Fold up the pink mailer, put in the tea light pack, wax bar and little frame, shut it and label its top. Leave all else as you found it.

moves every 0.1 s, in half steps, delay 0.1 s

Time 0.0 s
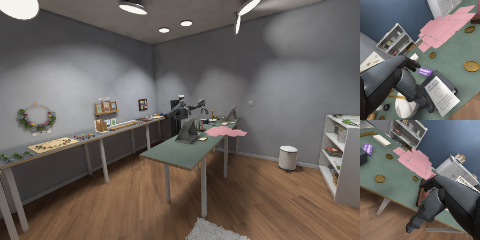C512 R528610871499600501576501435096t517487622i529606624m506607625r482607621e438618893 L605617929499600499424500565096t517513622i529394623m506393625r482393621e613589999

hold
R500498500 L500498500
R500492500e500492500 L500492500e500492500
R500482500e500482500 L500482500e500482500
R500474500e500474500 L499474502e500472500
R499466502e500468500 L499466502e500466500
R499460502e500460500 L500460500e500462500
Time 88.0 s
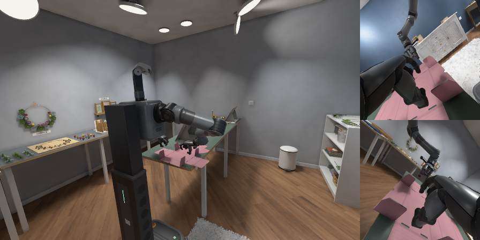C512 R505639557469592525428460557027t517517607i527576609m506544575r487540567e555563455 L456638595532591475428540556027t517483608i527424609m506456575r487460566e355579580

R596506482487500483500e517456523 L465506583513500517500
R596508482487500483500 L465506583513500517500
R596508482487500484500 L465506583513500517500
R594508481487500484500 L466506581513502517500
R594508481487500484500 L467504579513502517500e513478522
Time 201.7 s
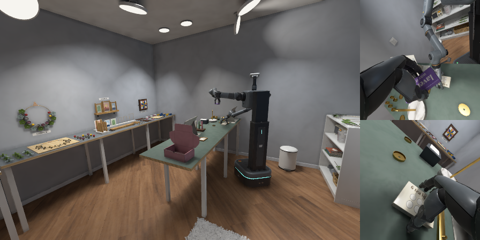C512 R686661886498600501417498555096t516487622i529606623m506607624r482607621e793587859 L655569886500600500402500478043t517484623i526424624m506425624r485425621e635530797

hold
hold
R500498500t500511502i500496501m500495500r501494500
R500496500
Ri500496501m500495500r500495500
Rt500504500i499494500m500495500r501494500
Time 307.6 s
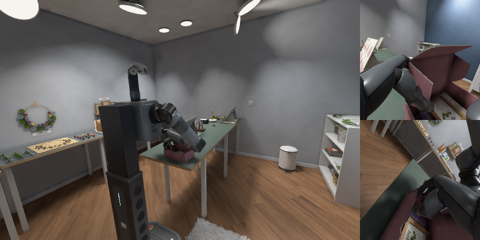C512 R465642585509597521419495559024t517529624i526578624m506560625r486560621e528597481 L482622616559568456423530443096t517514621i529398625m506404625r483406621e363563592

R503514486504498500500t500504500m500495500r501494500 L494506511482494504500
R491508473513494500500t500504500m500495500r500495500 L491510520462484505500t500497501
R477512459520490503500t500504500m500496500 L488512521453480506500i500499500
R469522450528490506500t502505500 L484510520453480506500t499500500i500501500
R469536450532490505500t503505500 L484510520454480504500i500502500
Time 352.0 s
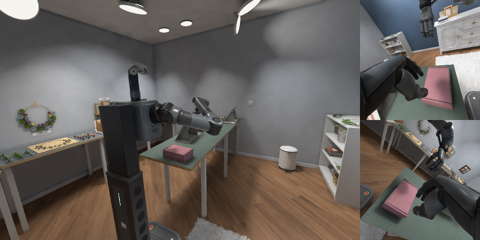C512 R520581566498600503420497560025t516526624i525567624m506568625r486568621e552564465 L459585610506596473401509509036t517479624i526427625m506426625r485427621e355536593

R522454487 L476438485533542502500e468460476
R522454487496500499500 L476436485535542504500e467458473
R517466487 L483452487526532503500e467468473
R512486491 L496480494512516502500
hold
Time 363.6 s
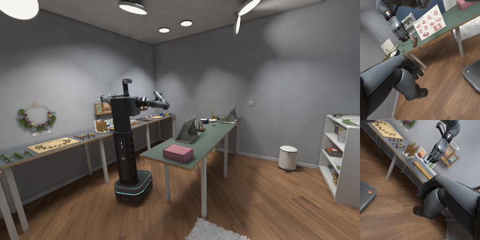C512 R396570836500600500406500534025t516526624i525567624m506568625r486568621e449558754 L314570858500600500401500517036t517479624i526427625m506426625r485427621e218527806

B573497453
B572497452
B573496452
B573496452
B573497454
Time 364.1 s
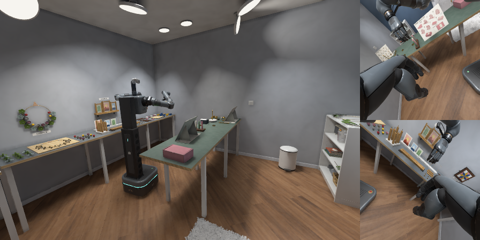C512 R428569859500600500414500551025t516526624i525567624m506568625r486568621e465558768 L352570895500600500406500535036t517479624i526427625m506426625r485427621e247527862

B572497455
B571497454
B571496452
B570496455
B569497456
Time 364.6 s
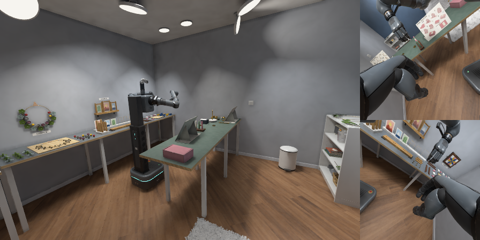C512 R463570875500600500425500566025t516526624i525567624m506568625r486568621e483558779 L394570925500600500414500551036t517479624i526427625m506426625r485427621e286527910

B567497459
B566497458
B564497458
B563497460
B561497462
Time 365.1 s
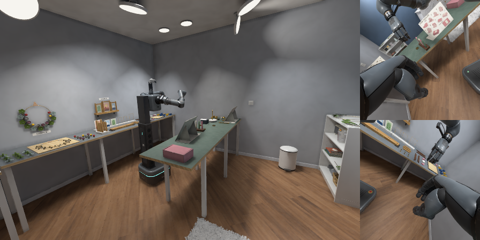C512 R497570884500600500436500577025t516526624i525567624m506568625r486568621e501558787 L437570944500600500424500565036t517479624i526427625m506426625r485427621e329527949

B559497463
B557498465
B555498467
B553498469
B550498469
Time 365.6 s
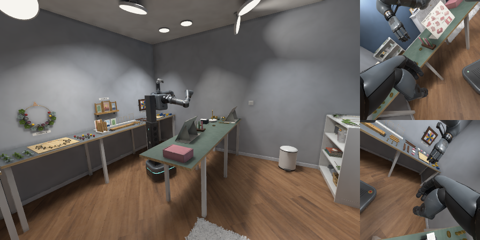C512 R528570887500600500448500586025t516526624i525567624m506568625r486568621e518558790 L478570955500600500434500575036t517479624i526427625m506426625r485427621e371527976

B547498472
B545499474
B543499476
B540499477
B537499478
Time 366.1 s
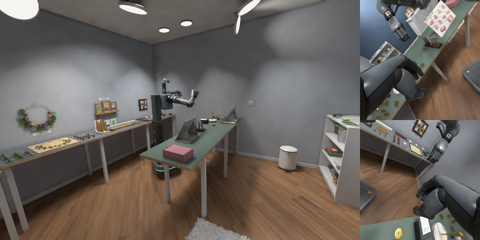C512 R552570886500600500458500591025t516526624i525567624m506568625r486568621e532558791 L510570960500600500443500582036t517479624i526427625m506426625r485427621e408527993

B534499481
B530500483
L496498500 B527500485
R496498500 L496498500 B524500487
B521500487
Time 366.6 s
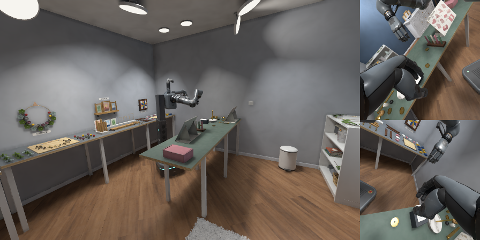C512 R569570884500600500465500594025t516526624i525567624m506568625r486568621e542558791 L533570961500600500449500586036t517479624i526427625m506426625r485427621e435527999

B518500489
B515500490
B512500492
B508500494
B504500496
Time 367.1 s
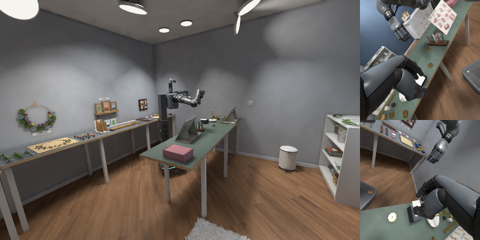C512 R577570883500600500469500595025t516526624i525567624m506568625r486568621e547558791 L544570961500600500452500588036t517479624i526427625m506426625r485427621e448527999

hold
hold
hold
hold
hold
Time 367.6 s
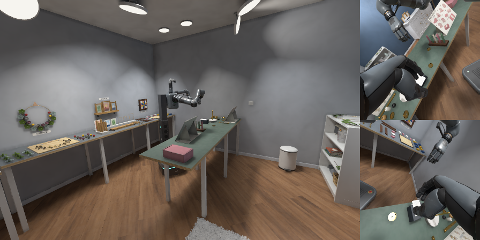C512 R577569883500600500469500595025t516526624i525567624m506568625r486568621e548558791 L544569961500600500453500588036t517479624i526427625m506426625r485427621e450527999

hold
R500500500
hold
hold
L528528487492490493500
L558556475485478484500
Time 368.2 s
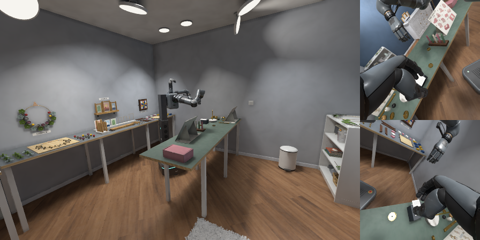C512 R577570883500600500469500595025t516526624i525567624m506568625r486568621e547558791 L545570961501600500452501588036t517479624i526427625m506426625r485427621e450527999

L570570470480474480500
L570570470480474478500
L569570470480474478500
L567568469480474478500
L569568470480474478500e532548495
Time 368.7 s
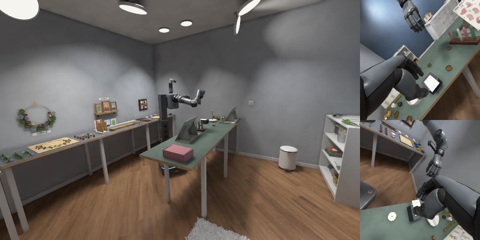C512 R577570883500600500469500595025t516526624i525567624m506568625r486568621e547558791 L564588952520597484435525572036t517479624i526427625m506426625r485427621e456538999

L569568468480474478500
L569568468480474478500
L568570465480474478500
L568570465480476478500
L562564470482476479500
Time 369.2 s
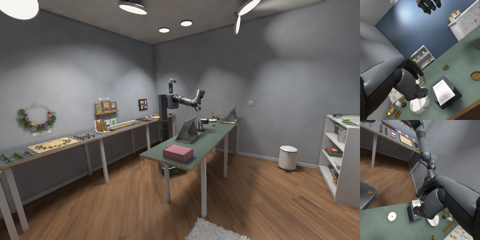C512 R577570883500600500469500595025t516526624i525567624m506568625r486568621e547558791 L584607944541587475427548549036t517479624i526427625m506426625r485427621e465558999

L538542484488482485500
hold
L502500501
hold
hold
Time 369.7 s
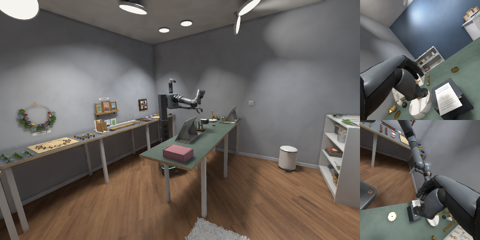C512 R577570883500600500469500595025t516526624i525567624m506568625r486568621e547558791 L591613940551582473428558538036t517479624i526427625m506426625r485427621e465581992

hold
L500498500
L499498504
L497498503
hold
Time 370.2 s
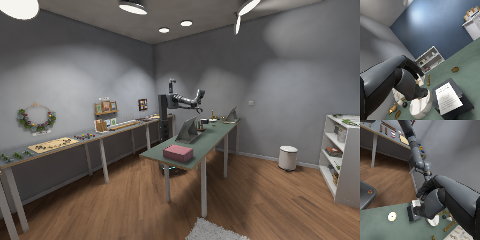C512 R577570883500600500469500595025t516526624i525567624m506568625r486568621e547558791 L591613941551582473427558538036t517479624i526427625m506426625r485427621e465581992

hold
hold
L496534492500502500500
L494570487500504500500
L490586486500504500500
L492582486500504500500
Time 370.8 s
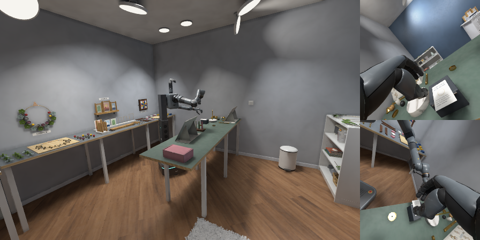C512 R577570883500600500469500595025t516526624i525567624m506568625r486568621e547558791 L590621940551582473428558539036t517479624i526427625m506426625r485427621e465582991

L493568491
L496550494500502500500
L499542497
L501538496
L506532496
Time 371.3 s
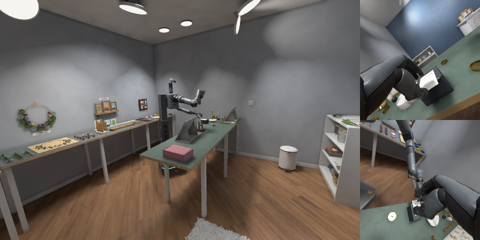C512 R577570883500600500469500595025t516526624i525567624m506568625r486568621e547558791 L589638938550582471429558540036t517479624i526427625m506426625r485427621e467586987

L508526495
L514514492
L516506491
L512500491
hold
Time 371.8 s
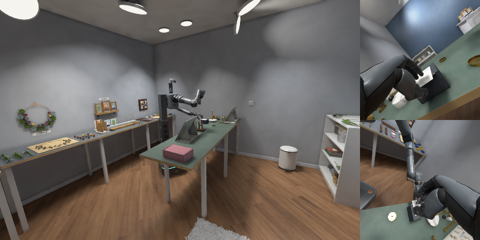C512 R577570883500600500469500595025t516526624i525567624m506568625r486568621e547558791 L592643936550582471429558540036t517479624i526427625m506426625r485427621e471587984

hold
hold
hold
L502498501t500496500i500505500m500504500r500503500
L502496501t500494500i499507500m500506500r500505500
L503494499i499507500m500506500r500505500
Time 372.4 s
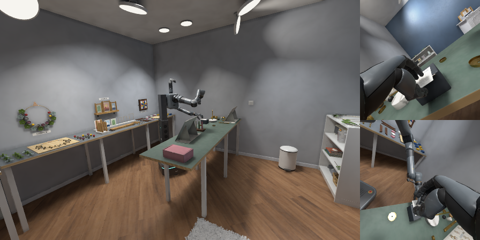C512 R577570883500600500469500595025t516526624i525567624m506568625r486568621e547558791 L592643935550582471429558540032t517478624i526430625m506428625r485428621e472587984

Lt500495500i499507500m500506500r500505500
L501496498t500496500i499507500m500506500r500505500
L500496500t500496500i499507500m500506500r500505500
L497496501t500495499i499508499m500506499r500505500
Lt500495499i499508499m500506499r500505500
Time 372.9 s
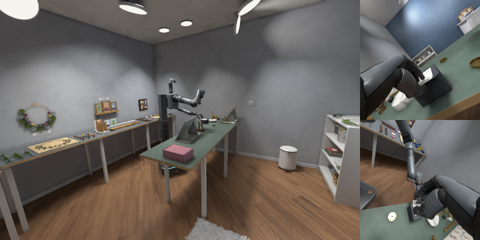C512 R577570883500600500469500595025t516526624i525567624m506568625r486568621e547558791 L593642935550582471429558540015t517470624i525441625m506438625r486436621e472587984

L497498501t500496500i499507500m500506500r500505500
L499496502t500497500m500505500r500505500
L497496501t500497500i500501499m500505500r500505500
L497496503i500501499m500505500r500505500
L497500503t500495499i499506498m500501499r501509500
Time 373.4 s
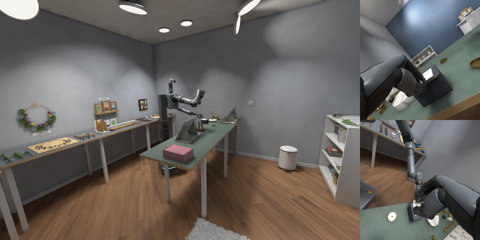C512 R577570883500600500469500595025t516526624i525567624m506568625r486568621e547558791 L592641935550582471429558540003t517466624i524448625m506446625r487444621e471587984

Lt501489496i499509497m500501498r501508500
Lt502484495i499510496m500502498
Lr500503499
Li499512495m500503499r500504498
Lr500505498
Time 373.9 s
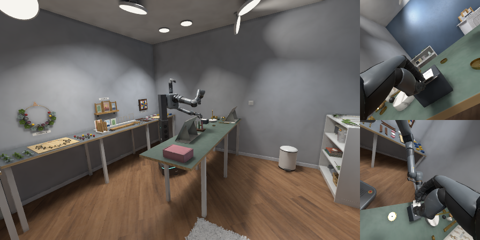C512 R577570883500600500469500595025t516526624i525567624m506568625r486568621e547558791 L592641936550581471429558540000t517463623i524448625m506448623r487450622e471587984

L497500501
L500490500
L505476498
L508466496
L510464495
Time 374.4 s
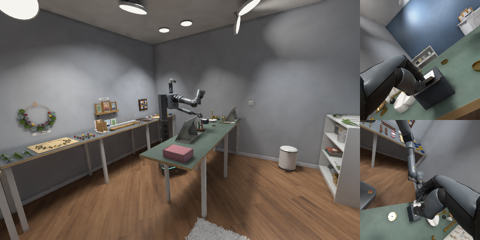C512 R577570883500600500469500595025t516526624i525567624m506568625r486568621e547558791 L593637935550582471429558541000t517462623i524449625m506448623r487454621e471586985

L514460490497500497500
L519456490496500492500
L519454490496500492500
L516450491496500494500t501490496m500504498
L514432492496500494500
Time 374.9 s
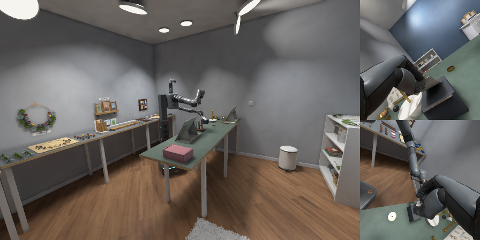C512 R577570883500600500469500595025t516526624i525567624m506568625r486568621e547558791 L597626933553579469431562539000t517461623i524450625m506448624r488455620e472586985

L513414494498500495500
L510406495498500495500
L505404498
L497402503499500497500
L491398507
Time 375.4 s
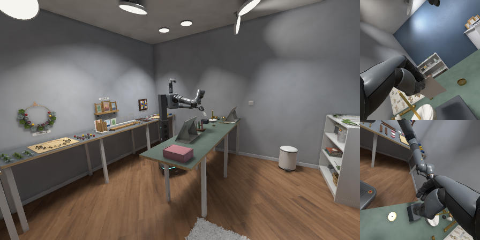C512 R577570883500600500469500595025t516526624i525567624m506568625r486568621e547558791 L599602931556576468434565538000t517462622i524450625m506448624r488455620e473582988

L485396512500498500500e492474523
L480398520500492500500e485484518
L472418543500480500500e468508507
L464438568499466502500i499509496m500505497
L461460584501456503500
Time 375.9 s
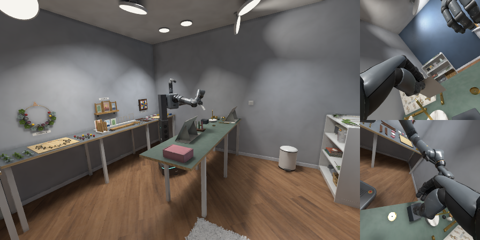C512 R577570883500600500469500595025t516526624i525567624m506568625r486568621e547558791 L594577939559576474430565530000t517462622i524450625m506448624r488455620e469577993

L461476590501450503500
L460484592500448504500
L462484593500448504500
L462484593501448503500
L465488585501452503500
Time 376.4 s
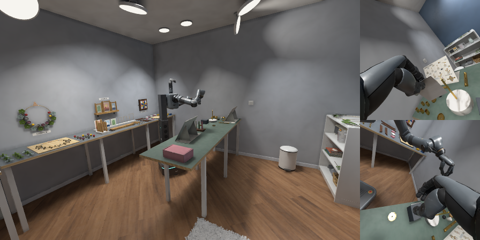C512 R577570883500600500469500595025t516526624i525567624m506568625r486568621e547558791 L583570964563578502422563496000t517462622i524450624m506448623r488455620e458588988

L478494554501470503500
L493500519
hold
hold
hold
